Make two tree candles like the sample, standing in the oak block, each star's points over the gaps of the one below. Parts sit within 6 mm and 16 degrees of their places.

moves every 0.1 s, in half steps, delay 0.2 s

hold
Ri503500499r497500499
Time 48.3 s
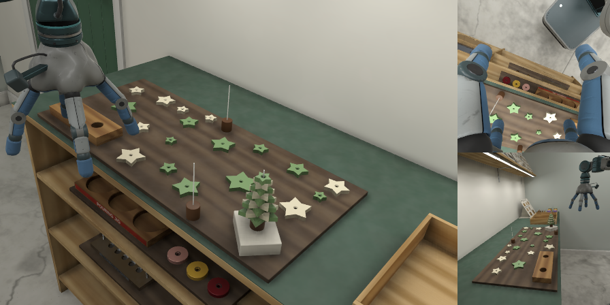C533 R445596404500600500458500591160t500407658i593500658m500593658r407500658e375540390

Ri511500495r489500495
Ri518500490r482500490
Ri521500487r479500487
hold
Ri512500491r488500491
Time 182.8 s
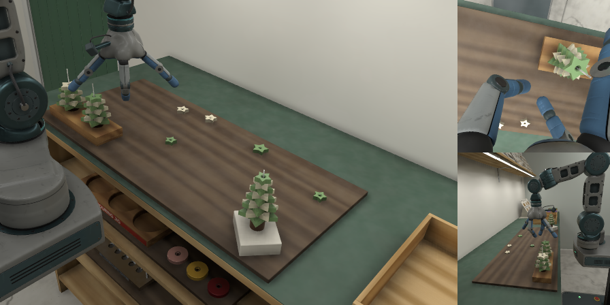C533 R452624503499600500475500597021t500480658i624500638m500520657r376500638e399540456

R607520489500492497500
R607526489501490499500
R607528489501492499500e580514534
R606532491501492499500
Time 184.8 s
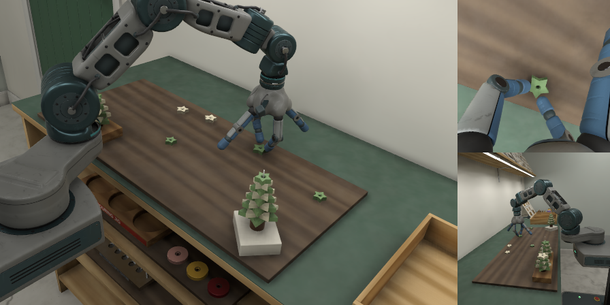C533 R533649495500600500455500589020t500480658i624500638m500520657r376500638e470559473

R500506500t500506500m500495500
Rt500505500m500495500
Rt500505500m500495500
Rt500505500m500495500
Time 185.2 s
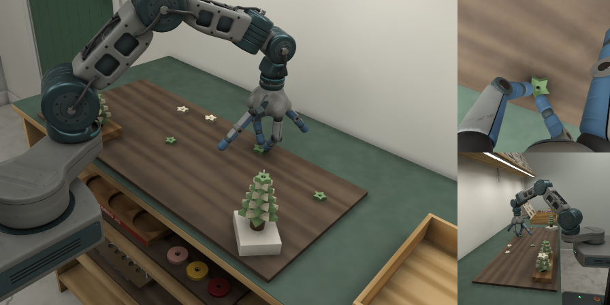C533 R533650495500600500455500589007t500488657i624500638m500514657r376500638e470559473

Rt500501499m500498499
Rt500506496i499500501m500491495r502500502
Rt500510493i495500504m500484490r505500504
Rt500514492i493500506m500480488r507500506
R500500500i493500506r507500505
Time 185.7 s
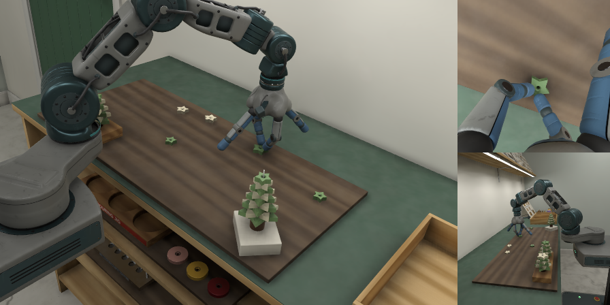C533 R533650495500600500455500589006t500488658i623500639m500513658r377500639e470559473

R493488502i493500505r507500505
R483472504i493500505r507500505
R455462511500502500500i493500505r507500505
R427460518500504500500i493500505r507500504e429470503
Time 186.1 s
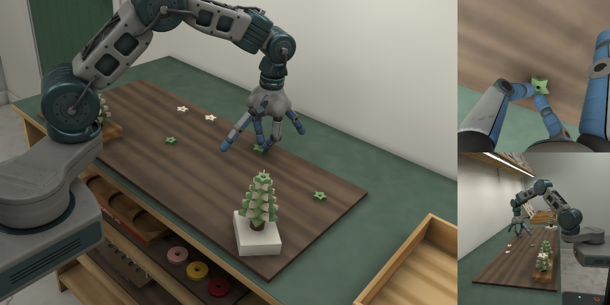C533 R532647495500600500455500589006t500488657i613500647m500513658r386500646e468558472

R410458521500506500500i493500505r507500504e415470504
R405456522499506501500i494500504r506500504e414466500
R405456522499506501500i497500501
R406456523499506501500i500500499r504500503
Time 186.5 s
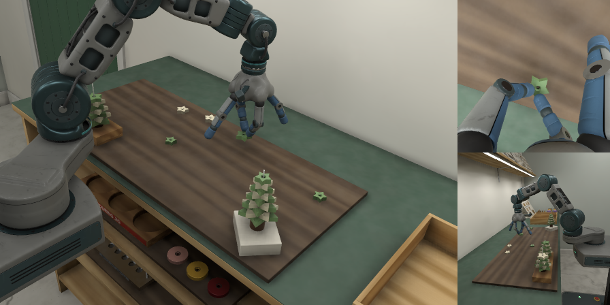C533 R514638500500600500459500591006t500488657i606500652m500513658r394500651e451550473

R405454522499506501500i499500500r506500503
R405456522499506501500i495500502r506500503
R406456523499506501500i493500503
R405456524
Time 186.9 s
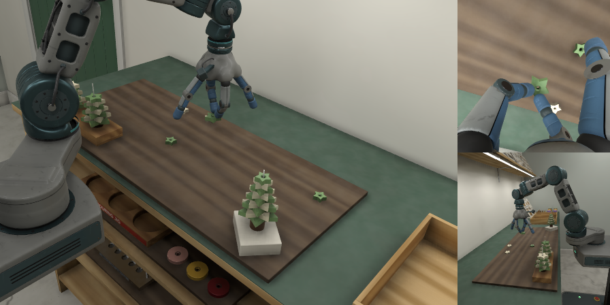C533 R494629504501600500463500593006t500488657i603500653m500513658r400500654e432544471

R403456523500504503500
R403456523500506503500
R406456523499506501500
R405456524499506501500
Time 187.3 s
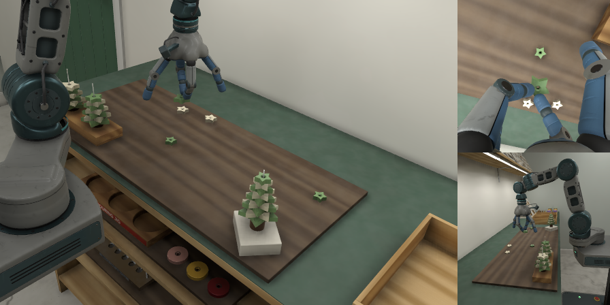C533 R473619509500600500467500594006t500488657i598500655m500513658r402500655e416541466

R405456524500506500500
R403458523500506500500
R403462523500506503500
R402468525500504503500
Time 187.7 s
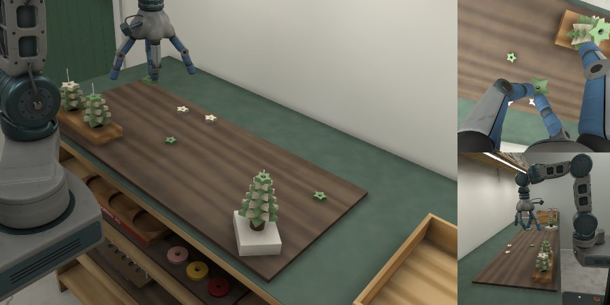C533 R455611514501600500470500596006t500488657i598500655m500513658r402500655e404540461

R401480523499504501500e457500485
R396492525499504501500
R396504525500506500500
R401516523501506501500
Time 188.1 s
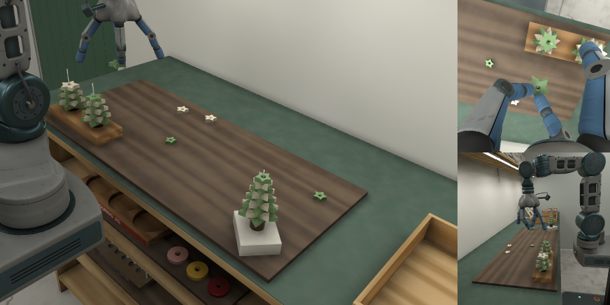C533 R430605519500600500475501597006t500488657i598500655m500513658r402500655e395540457

R403524523501504501500
R409526523501504501500
R430522518
R452516511500502503500
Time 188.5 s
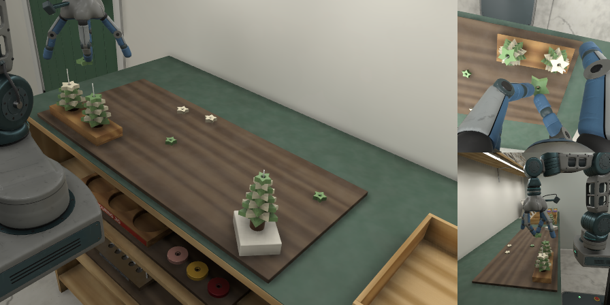C533 R410610525501600500479500598006t500488657i598500655m500513658r402500655e389540455

R476508505
R494504503500500500500
hold
hold
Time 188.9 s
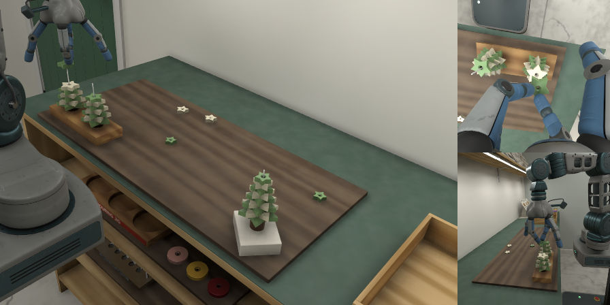C533 R403612526500600500480500598006t500488657i598500655m500513658r402500655e388540456

R501510499
R501522499501502501500
R499534499
R500542500
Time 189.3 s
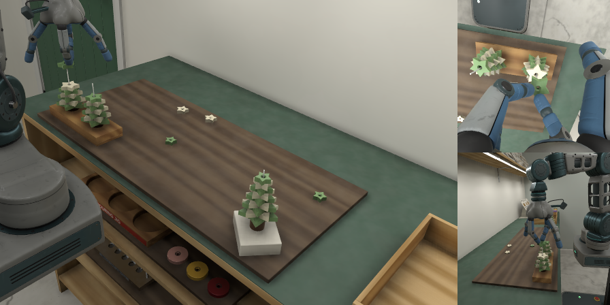C533 R403614526500600500480500598006t500488657i598500655m500513658r402500655e388540456

R500544500
R501542499
R501526499
hold
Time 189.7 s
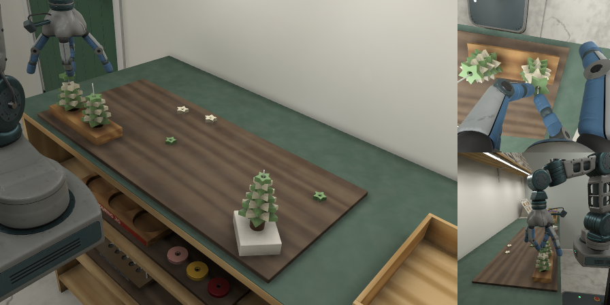C533 R403623526500600500481500598006t500488657i598500655m500513658r402500655e388540458

hold
hold
R500500500t500512493i502500500m500482489r498500499
R500502500t500505496i510500495m500491494r488500494
Rt500496499i519500489m500501498r485500491
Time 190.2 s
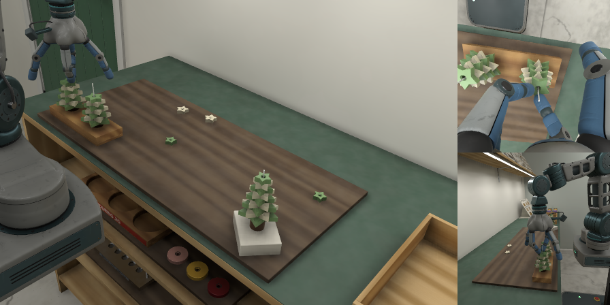C533 R403625526500600500481500598006t500488657i598500655m500513658r402500655e388540458

R501500501t500493501i519500487m500505500r481500488
R510492501499504499500t500493501i514500490m500506501r486500490
R526486504499508499500t500496501i510500492m500505501r488500490
R554488511500514500500t500499500m500502500
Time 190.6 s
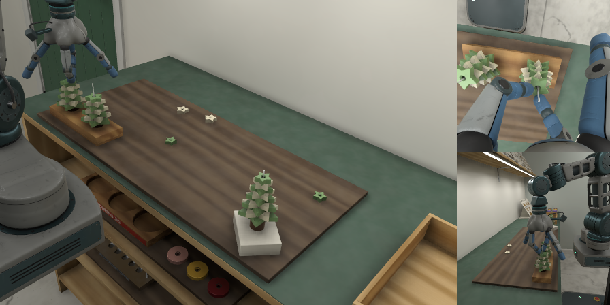C533 R403625526500600500481500598013t500484657i616500645m500515657r385500646e389540458

R583496516500520500500
R600500521500524500500
R606504520500526500500i501500499
R603508520500528500500e545512543
